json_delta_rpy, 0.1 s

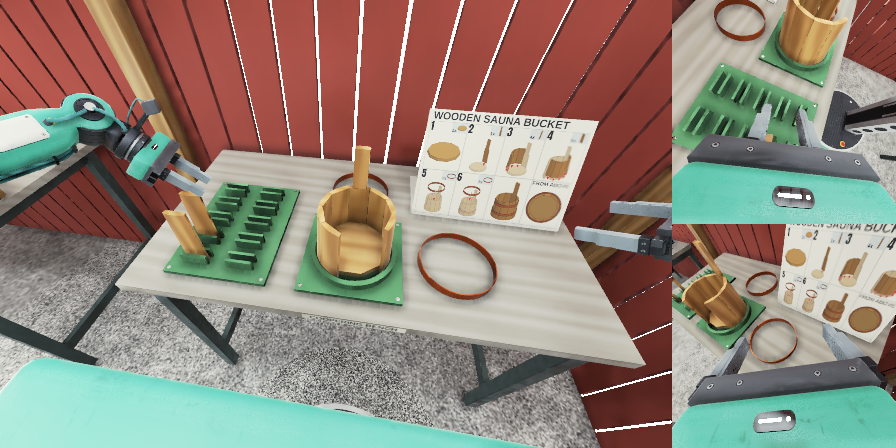R 495 -387 1065, 64 55 -54, 64 -77 -1, 110. L 542 378 1012, 12 -69 -71, -97 -22 6, 38. Base. Camera 130 12 1389, 66 10 -74, 15 -99 0

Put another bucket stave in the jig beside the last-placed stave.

{"left": {"position": {"x": 1.4, "y": 21.1, "z": -2.1}, "rotation": {"roll": -0.1, "pitch": 0.1, "yaw": -3.1}}}
